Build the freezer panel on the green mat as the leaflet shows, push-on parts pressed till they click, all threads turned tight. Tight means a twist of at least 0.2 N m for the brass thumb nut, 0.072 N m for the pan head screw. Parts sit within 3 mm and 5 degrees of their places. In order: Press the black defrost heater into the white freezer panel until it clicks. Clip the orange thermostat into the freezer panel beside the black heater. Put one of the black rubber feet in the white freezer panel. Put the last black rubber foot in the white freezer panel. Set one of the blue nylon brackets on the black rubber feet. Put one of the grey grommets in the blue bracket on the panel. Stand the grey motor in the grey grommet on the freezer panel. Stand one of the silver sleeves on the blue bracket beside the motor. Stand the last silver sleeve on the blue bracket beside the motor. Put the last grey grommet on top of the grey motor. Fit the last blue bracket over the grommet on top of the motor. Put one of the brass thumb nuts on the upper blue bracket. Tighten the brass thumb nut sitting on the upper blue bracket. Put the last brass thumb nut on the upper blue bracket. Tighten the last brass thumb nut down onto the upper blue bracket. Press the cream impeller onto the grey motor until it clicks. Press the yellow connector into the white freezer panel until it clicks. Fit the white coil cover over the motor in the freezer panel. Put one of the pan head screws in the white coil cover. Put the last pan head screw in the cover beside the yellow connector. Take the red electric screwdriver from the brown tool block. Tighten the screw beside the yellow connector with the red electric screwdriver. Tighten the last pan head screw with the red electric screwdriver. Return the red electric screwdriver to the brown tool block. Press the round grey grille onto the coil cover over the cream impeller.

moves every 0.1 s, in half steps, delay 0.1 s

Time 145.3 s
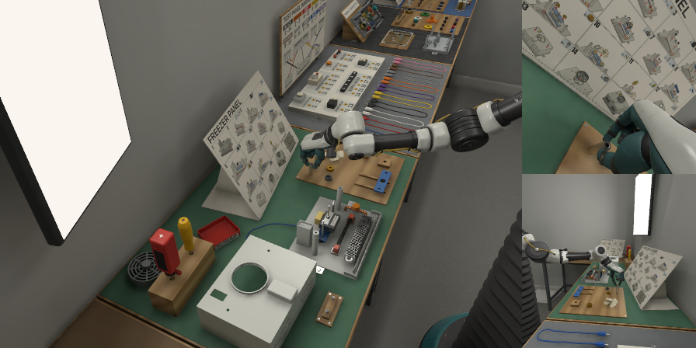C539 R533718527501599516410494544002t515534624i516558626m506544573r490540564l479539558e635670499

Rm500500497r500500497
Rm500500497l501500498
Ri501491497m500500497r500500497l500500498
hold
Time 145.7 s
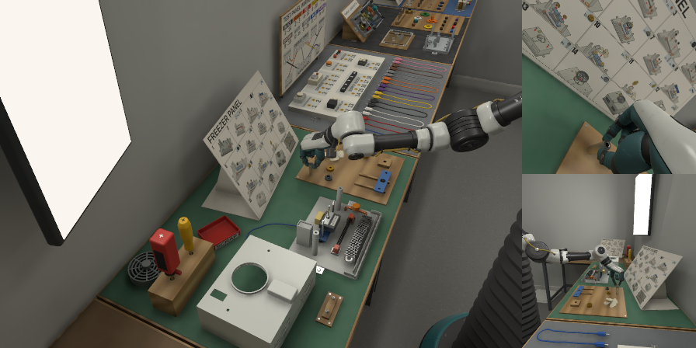C539 R533718527501599516410494544002t515534624i517558626m506544569r490540561l479540555e635670499

R502490498m500500497r500501497l500500498
R502464498
R503434494m500500497r500501498l500501498
R503414464502500500500
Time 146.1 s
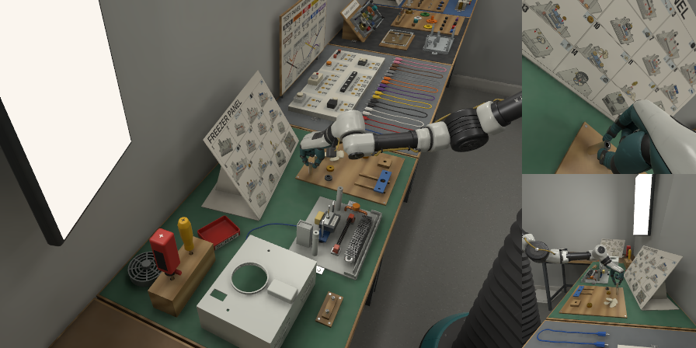C539 R533715526500599516410493544002t515534624i516558626m506544566r490541558l479540553e635669500

R504414428502500500500m500500497r499501498
R503422398504500502500
R504432388m500501498r500501499l500501499
R504446382504502500500
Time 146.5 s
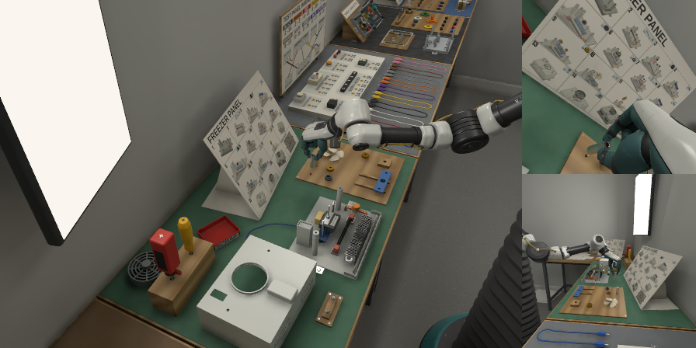C539 R533700513499598517411492544002t515534624i516558626m506544563r490542556l478541552e634671492

R505454378504500500500
R507466378504500500500
R507472376504500502500
R507480374504500502500
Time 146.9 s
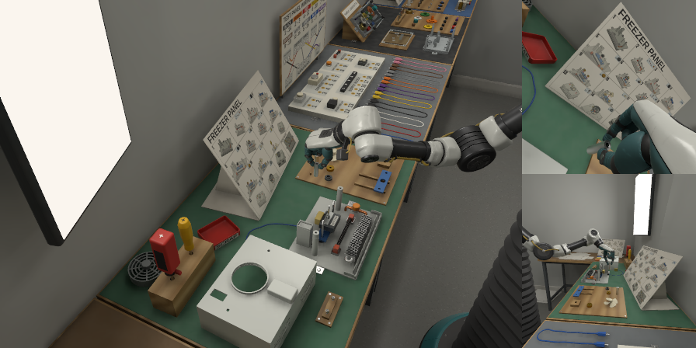C539 R534692490499598520411490544003t515534624i516558626m506545563r490542556l478542551e632672474

R507488372504500500500
R507496372
R507506376502500500500
R504522402
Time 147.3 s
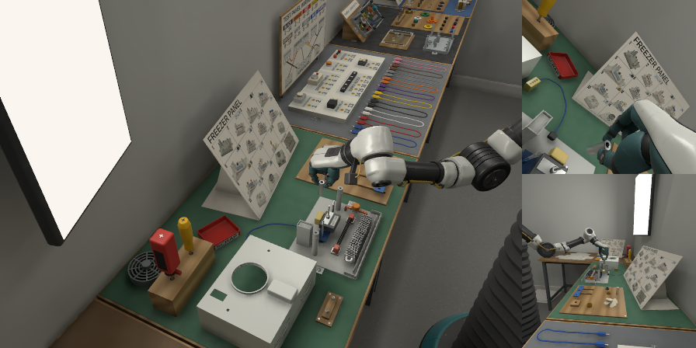C539 R535691466498598522411489544003t515534624i516558626m506545563r490542556l478542551e633670455

R504534434502498502500
R503528468
hold
hold
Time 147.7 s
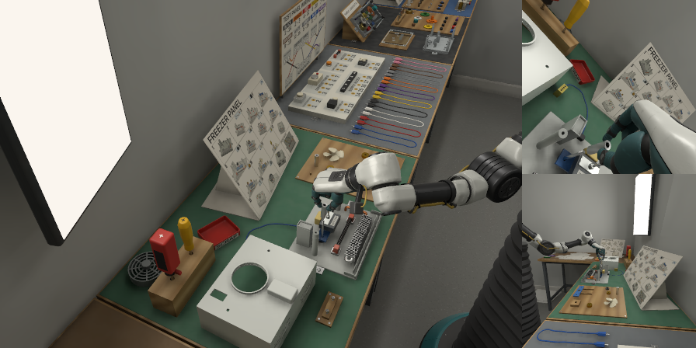C539 R535697455497597523411487543003t515534624i516558626m506545563r490542556l478542551e634670450

hold
hold
R504500498496500498500
R502502498492500497500
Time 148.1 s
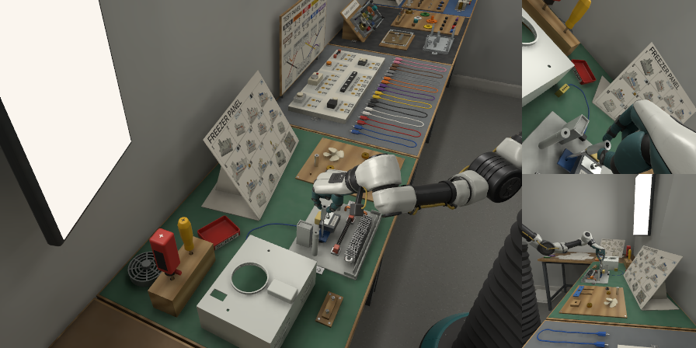C539 R535697455498597522411488543003t515534624i516558626m506545563r490542556l478542551e634670450

R502504500492500497500
R502504500
R504504498
R504502498
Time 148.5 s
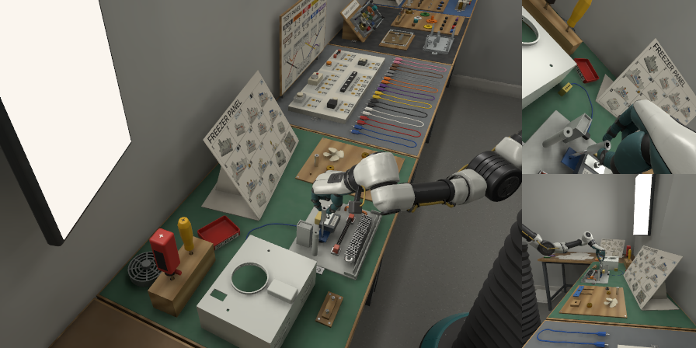C539 R535698455499598519410491543003t515534624i516558626m506545563r490542556l478542551e634670451

R502502498
R502502498
hold
hold
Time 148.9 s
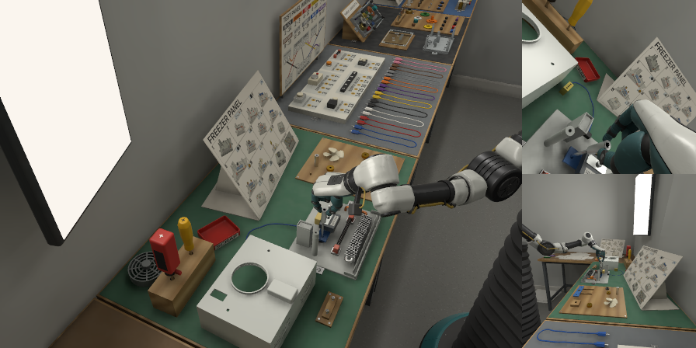C539 R535699455499598519410491543003t515534624i516558626m506545563r490542556l478542551e634670451

hold
R502514498
R502534498
R504550500
R504550500
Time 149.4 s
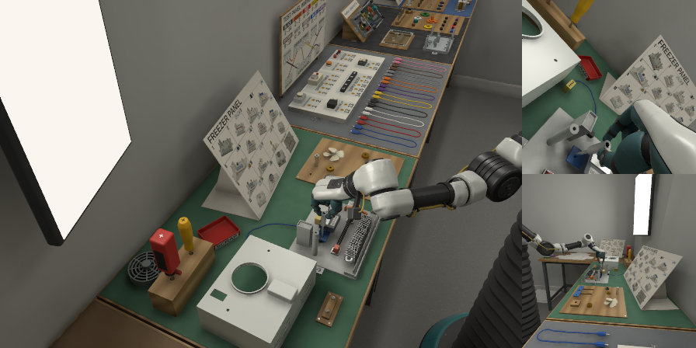C539 R535705455499598519410491543003t515534624i516558626m506545563r490542556l478542551e635671452

R504546498498500500500
R502538498
R502526498
R502514498
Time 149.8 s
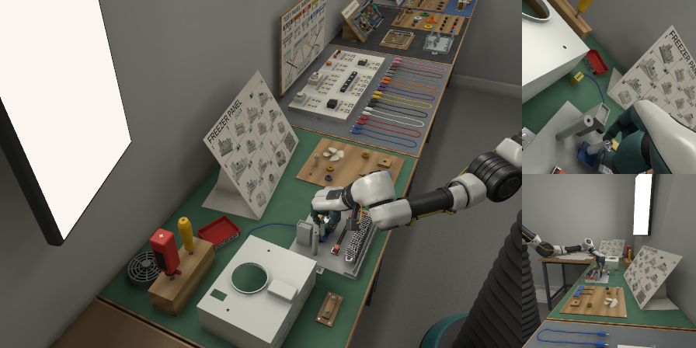C539 R535713455499598518410491544002t515535624i516558626m506545563r490542556l478542551e636672452

R502504498
hold
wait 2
Rt501504499i501495499
Rt499500500i500499500
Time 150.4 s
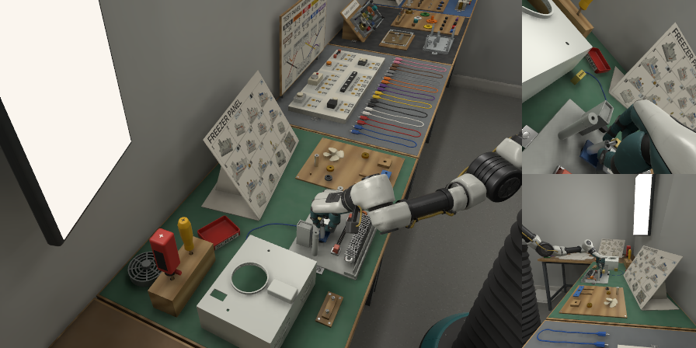C539 R535714455499598518410491543002t515535624i516558626m506545563r490542556l478542551e636672452

Rt500498500i500502500
Rt500496500i499504500
Rt500494500i499507499m500500502r500499502l500499501
Rt500495500m500497504r500497503l501497503
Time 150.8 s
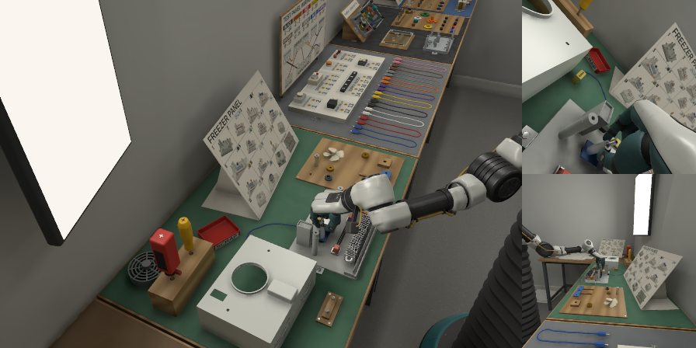C539 R535714455499598518410491543007t515532624i516562626m506545563r490542556l478542551e636672452

Rt500498500i499503500m500499505r500498506l501498505
Rm500499508l500499503
Ri500499500r500500503l500500502
Rm500500505r500500502l500500502
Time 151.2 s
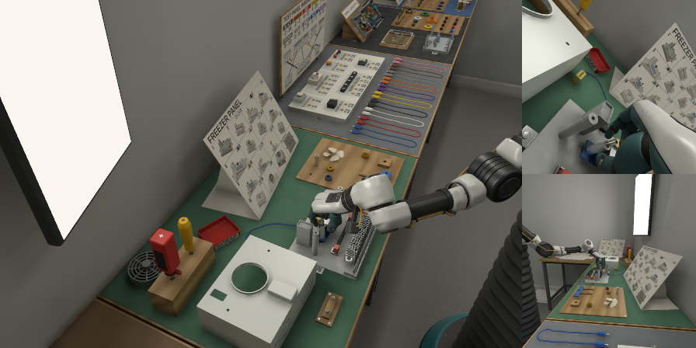C539 R535714455499598518410491543012t515528624i515567626m506543570r490540562l478539555e636672452

Rr500500502
Rm500500502r500500502
Rr500500502l500500502
R502492498t500497500i500502500r500500502
R502464500
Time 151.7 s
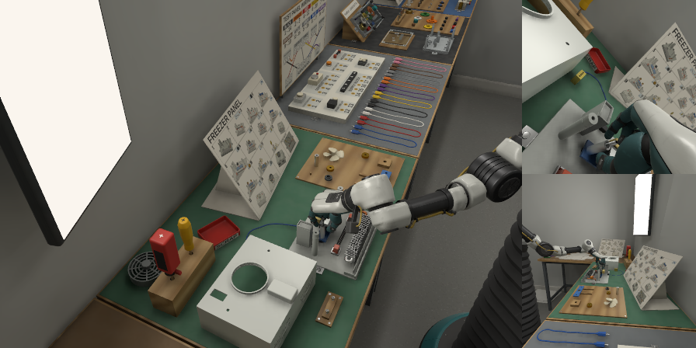C539 R535714455499598518410491544012t515528624i515566625m506543574r490540565l478539558e636672452

R504434504l501500501
R504410526
R505412557
R506444591500498498500
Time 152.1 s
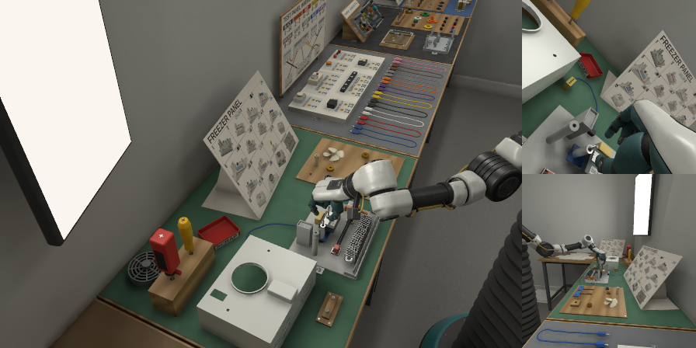C539 R535700460499598518410491544015t515526624i515567625m506543574r490540566l479539559e635672455

R508482613
R511508625498498498500
R509508627498498500500
R509502627
